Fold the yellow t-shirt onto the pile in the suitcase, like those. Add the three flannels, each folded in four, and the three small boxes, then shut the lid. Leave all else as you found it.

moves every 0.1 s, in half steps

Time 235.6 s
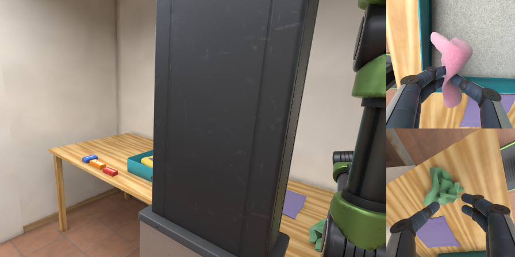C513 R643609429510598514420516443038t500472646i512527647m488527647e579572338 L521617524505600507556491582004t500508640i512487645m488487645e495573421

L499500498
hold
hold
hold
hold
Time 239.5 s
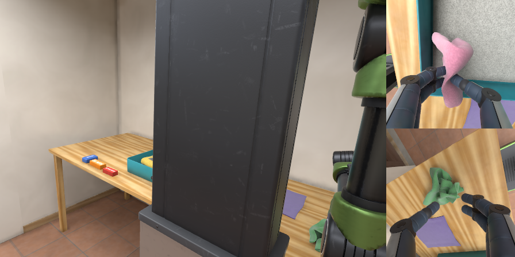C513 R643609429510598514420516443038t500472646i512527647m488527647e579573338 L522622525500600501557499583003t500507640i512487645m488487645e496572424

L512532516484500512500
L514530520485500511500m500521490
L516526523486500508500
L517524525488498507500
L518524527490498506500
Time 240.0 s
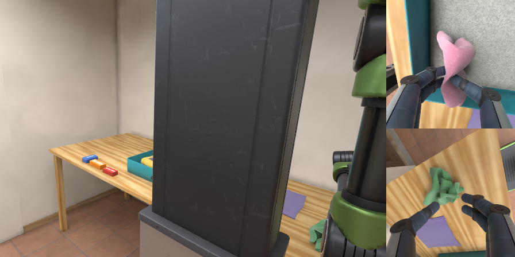C513 R643609429510598514420516443038t500472646i512527647m488527647e579572338 L524628530494599491556511582003t500507640i512487645m488486645e499570435

L521528527492500507500
L522530529
L522532529497500502500
L520532530497500502500
L519532528
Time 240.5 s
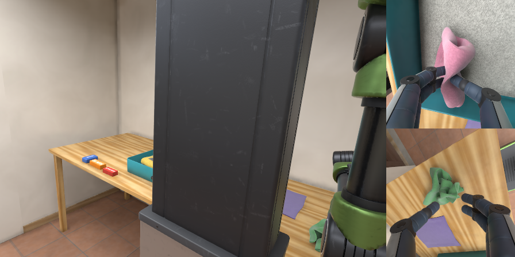C513 R643609429510598514420516443038t500472646i512527647m488527647e579572338 L529635536491599487556516581003t500507640i512487645m488486645e502566444

L520532530
L521532527498500501500
L521532527
L518530527
L518530527
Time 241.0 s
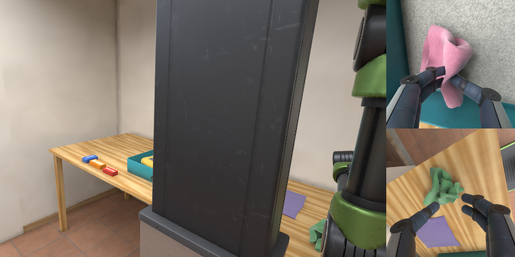C513 R643609429510598514420516443038t500472646i512527647m488527647e579572338 L532641541490598485556517581003t500507640i512487645m488486645e506562453

L517528525
L518528522
L517524520
L513520518
L509512511
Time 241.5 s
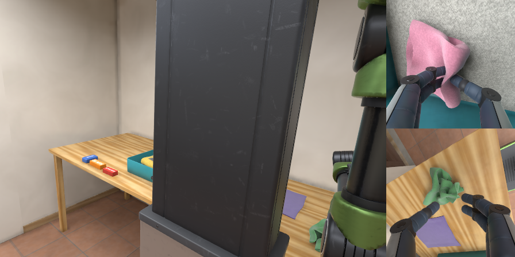C513 R643609429510598514420516443038t500472646i512527647m488527647e579572338 L536647546490598486556517581003t500507640i512487645m488486645e509556462

hold
hold
hold
hold
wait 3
L500500500t500481490
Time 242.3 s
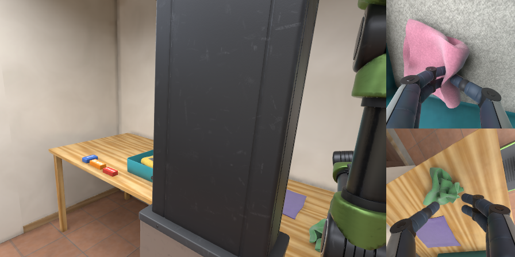C513 R643609429510598514420516443038t500472646i512527647m488527647e579572338 L536647547490599486556517581003t500507640i512487645m488486645e509555464

Lt500482490m500521490
L501500502502498499500t500484492i500518492m500519492
L503502501t500488495i500515494m500515494
L504502502503500498500t500490496i500513495m500514494
L504502502t500494498i500510496m500510496
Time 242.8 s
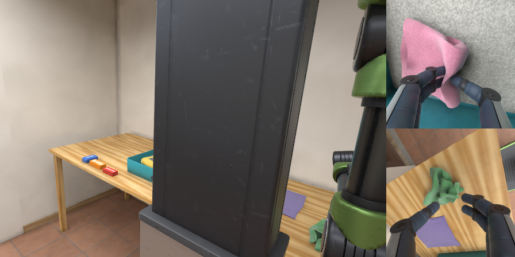C513 R643609429510598514420516443038t500472646i512527647m488527647e579572338 L537648547491599487556516582004t500508641i512486646m488486646e510554465

L503500505503500498500t500505503i500500499m500501499
L502500503503500498500t500512505i500494501m500495501
L502500503t500513504i500494501m500494501
L504500502t500514503i500492501m500491501
L505500504t500507501i500496500m500495500
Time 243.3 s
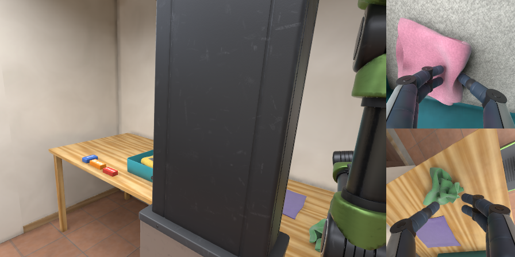C513 R643609429510598514420516443038t500472646i512527647m488527647e579572338 L537649549492599488556514582028t500524646i512479647m488478647e510553465

L506500506t500505500i500495500m500494500
L506500506m500497500
L506500506t500504500i500494500m500495500
L506498506t500503500i500496500
L506494506502500499500t500504500i500495500m500496500
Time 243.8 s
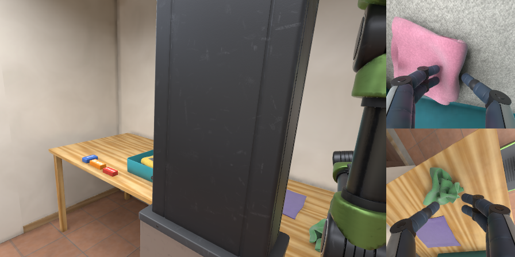C513 R643609429510598514420516443038t500472646i512527647m488527647e579572338 L539649550492599488556514582039t500529646i512472647m488472647e511551469

L507488508505500497500i500497500
L507474508510500494500
L505462504516500491500
L500444496517502490500
L495426487518504487500
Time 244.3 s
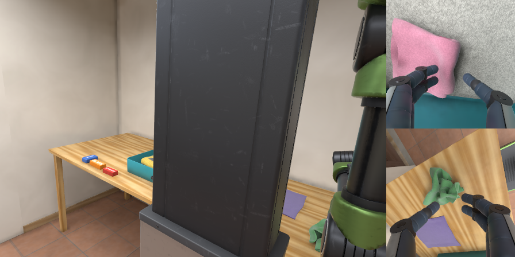C513 R643609429510598514420516443038t500472646i512527647m488527647e579572338 L540643552497600496557505582044t500531646i512470647m488471647e509556462

L492414479518504487500
L489412474516504488500
L489416474514504492500
L491428477512504493500
L493450483
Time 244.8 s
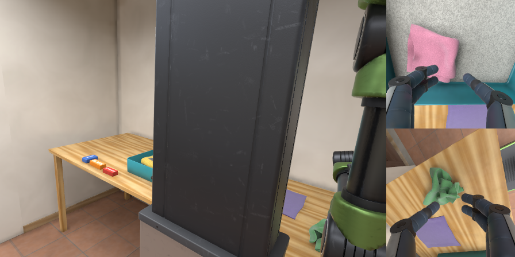C513 R643609429510598514420516443038t500472646i512527647m488527647e579572338 L538627548504600507559492580044t500531646i512470647m488471647e504565447

L497472490
hold
hold
hold
hold
R495502519500498500500 L511486487500502500500i500501500
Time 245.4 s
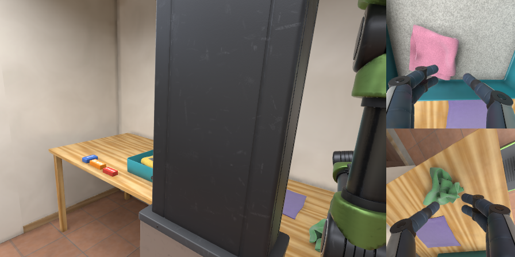C513 R643609429510598514420516443038t500472646i512527647m488527647e579572338 L538625547504600508559491580044t500531646i512470647m488471647e503566445

R489506541498494501500 L525474476500506500500t500499500m500501500
R484512567496488500500 L544466460500510500500t500495499i500503499m500504499
R482516585492484502500 L560466451500512500500t500499500i500501500m500501500
R476520597490482503500 L572472442497516502500t500499500i500501500
R472520607490480506500 L584480437496518505500
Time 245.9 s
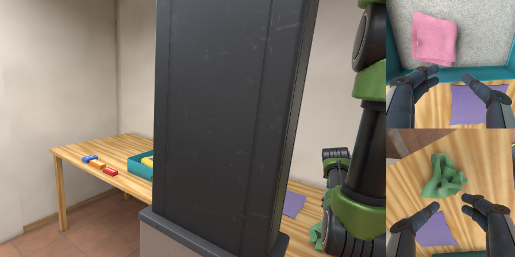C513 R639612443508599511425513435038t500472646i512527647m488527647e585573347 L548619539504600507565492576040t500529646i512472647m488472647e504567441

R468522611490478506500 L594490431494520506500
R464524613490478506500 L601500427492520507500i500501500m500501500
R463526614488478507500 L605504425492520507500
R464526613488478507500 L605506425492520507500
R465524611489478509500 L602508429491520505500
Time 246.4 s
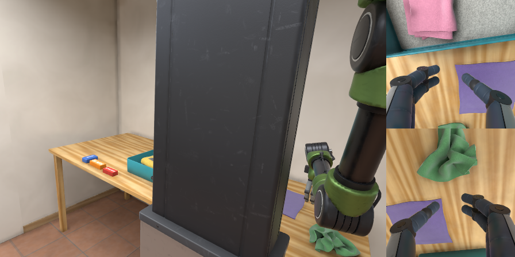C513 R633618466502600503435503424038t500472646i512527647m488527647e592571367 L567620525500600502575499566039t500529646i512473647m488473647e510568438

R466522605491478508500 L597508432491520505500
R469520594492482507500 L587508438493516504500
R472516579493486504500 L575506447495514503500
R482510552 L551502464
R488504528
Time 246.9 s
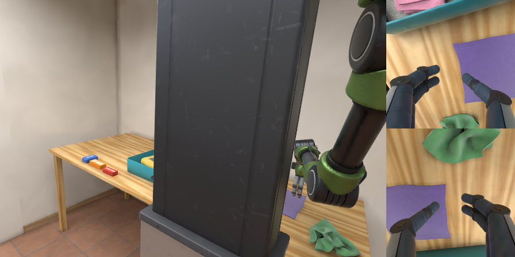C513 R628621482498600497443497418038t500472646i512527647m488527647e595565385 L582621515497600498581503559039t500529646i512473647m488473647e515566437

L510498489
hold
L500498496500500500500
hold
L499500498
hold
R501498497
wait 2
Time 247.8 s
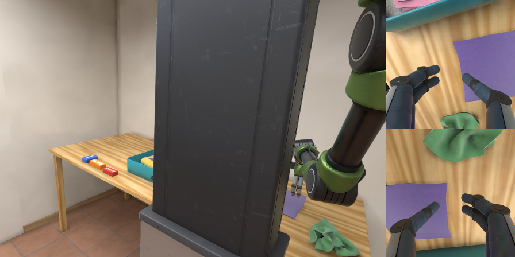C513 R628621483498600497443497418038t500472646i512527647m488527647e596564386 L583622514497600498581503558039t500529646i512473647m488473647e516566437

B502500500
B508500500
B516500500
B525500499
B533499499
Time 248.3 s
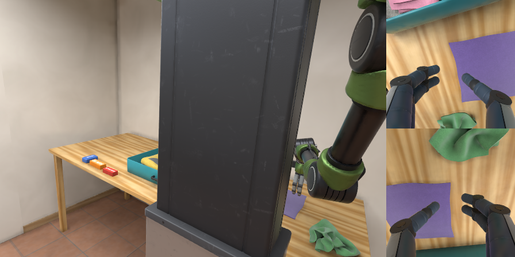C513 R631621487499600498443497418038t500472646i512527647m488527647e599564391 L586621519497600498581503558039t500529646i512473647m488473647e520566443

B540499499
B546499499
B550499499
B553499499
B554499499
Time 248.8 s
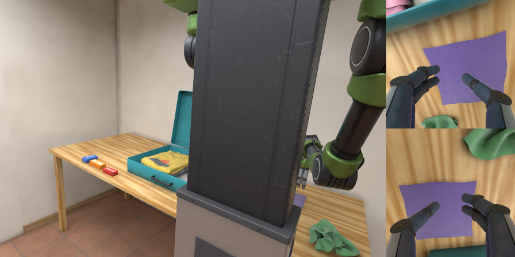C513 R646622507498600497443497418038t500472646i512527647m488527647e613564411 L601622539497600498581503558039t500529646i512473647m488473647e534566462

B554499498
B553499498
B550499499
B546499499
B540499499
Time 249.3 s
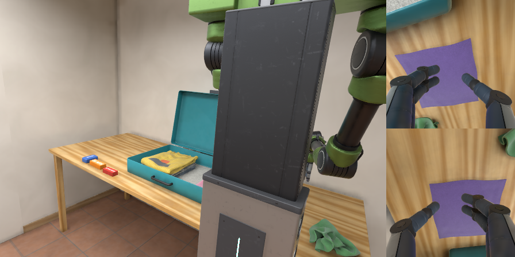C513 R662622529498600497443497418038t500472646i512527647m488527647e629565432 L618622561497600498582504558039t500529646i512473647m488473647e550566484

B533499499
B525500499
B517500499
B509500500
hold
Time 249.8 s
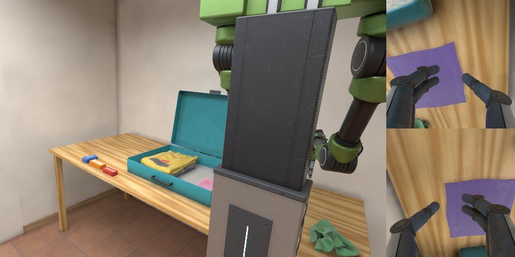C513 R670622538498600497442497418038t500472646i512527647m488527647e636565442 L625622570497600498582504557039t500529646i512473647m488473647e557567494

hold
R501498497
hold
hold
hold
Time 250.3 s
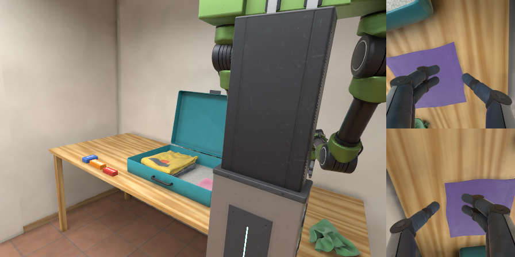C513 R669621538498600497442497418038t500472646i512527647m488527647e636564442 L625621570497600498582503557039t500529646i512473647m488473647e557566494

hold
hold
R495528499 L494528501500498500500
R490560503500502500500 L490560506500496500500
R488588507 L486588513500494500500
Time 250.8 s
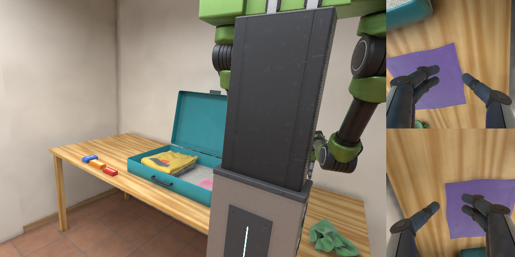C513 R669625538498600497442497418038t500472646i512527647m488527647e636564442 L625625571497600498581504558039t500529646i512473647m488473647e557566494

R486596508 L484596516
R485598506500502500500 L483596515502494499500
R487592505 L484592512
R489580502 L490580506502496499500
R495566499 L494566501
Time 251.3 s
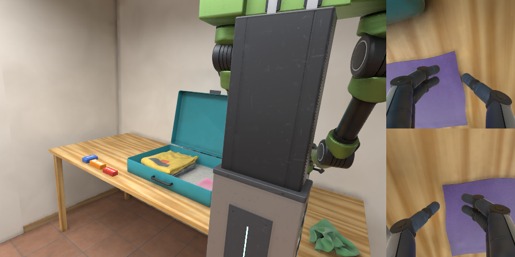C513 R667644540498600496441496419038t500472646i512527647m488527647e637562448 L622644574497600498579503561039t500529646i512473647m488473647e558565498

R497552499 L497552499
R499544498 L499542498
R499534498 L499536498
R499528498 L498530497
R498522497 L499522498
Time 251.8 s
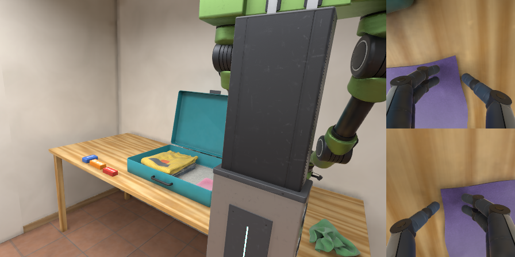C513 R666653540498600497441496419038t500472646i512527647m488527647e638559452 L622653574497600498579503561039t500529646i512473647m488473647e560563500

R501516497 L499516498
R501514497 L499514498
R501512497 L499512498
hold
R500508496i500499500
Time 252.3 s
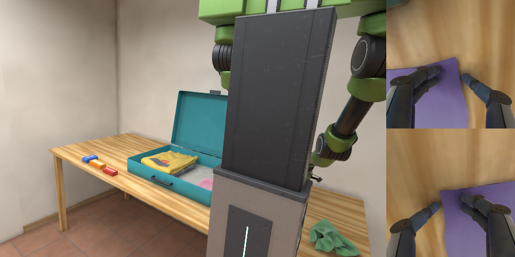C513 R666655540498600497441496419039t500472646i512528647m488527647e638557454 L622655574498600498579503561039t500529646i512473646m488473646e562562502

hold
Ri500499500 Lt500499500
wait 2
R497508495t500503499m500499500 L497508495t500498500i500501500m500502500
R495508491t500508498i500494499m500494499 L493508492t500491498i500506499m500506499
R493508488t500518494i500486496m500486496 L489508490t500482494i500514497m500514497
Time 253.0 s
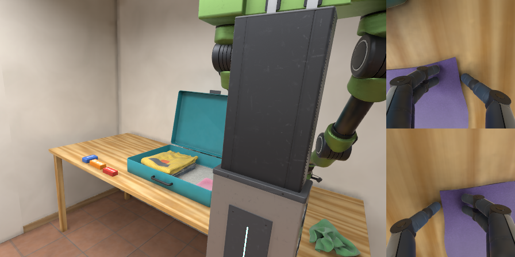C513 R666655540498600497441496419035t500475645i512527646m488526646e638557455 L622655574497600498579503561035t500526645i512473646m488473646e562562502

R492506486t500520493i500484496m500484496 L488506488t500479492i500517495m500517495
R493504488t500524489i500478493m500479493 L489506490t500475488i500522492m500523492
R493502488t500520491i500481494m500481494 L489504490t500481491i500519494m500519494
R492500486t500513495i500486496 L489500490t500487494i500513496m500513496
R492500486t500511496i500489497m500489497 L488500488i500514496m500513496
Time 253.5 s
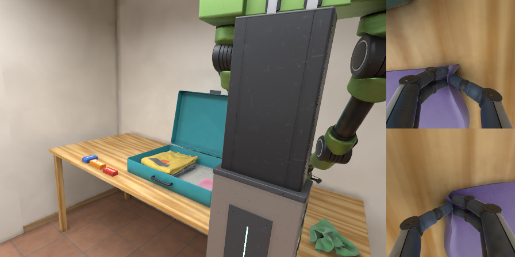C513 R665656539498600497441496419000t500494639i512510643m488510642e637560451 L620656572498600498579503561001t500507639i512489642m488490642e560564500

R492502486t500511496 L488502488t500486494
R492502486t500513494i500487495m500487495 L489502490t500484493i500515495m500514495
L490502492t500482491i500516494m500515494
R494504490m500487495 Lt500481490i500517493m500516493
Rt500512494i500488495m500488495 Lt500482490
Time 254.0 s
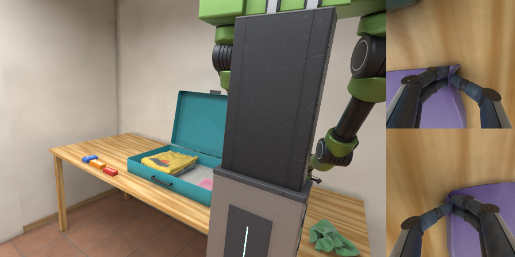C513 R664656537498600497441497419000t500494640i512510644m488509643e636561449 L619656571498600498579503561000t500507640i512490644m488490643e558565498

Rt500512495i500489496m500489496 Lt500483492i500515494m500515494
Rt500511495 L495504496t500484492m500514494
Rt500515493i500487495m500487495 Lt500482491i500516493m500515493
R499504494t500519490i500483492m500483492 L495504496t500480489i500518492m500517492
R499502494t500520489m500482492 L495502496
Ri500482491m500482491
Rt500520488
Rm500482491 Lm500518492
hold
Lt500479489
hold
Lt500479488i500519491
Lm500518491
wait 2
R496494493 L494494494
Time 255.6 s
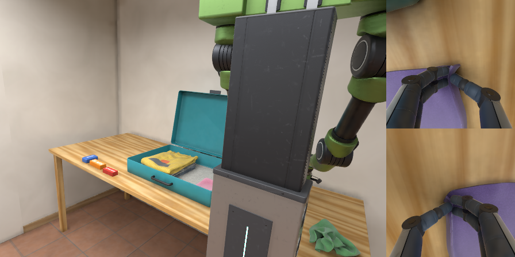C513 R664655537498600497441497419000t500494641i512508644m488508644e636561448 L618655571498600498579503561000t500507641i512489644m488491644e558565498

R495486491 L493486492
R492474486 L490476487
R488464484 L488464484
R483456475t500520488 L484456477
R479452468 L478452471
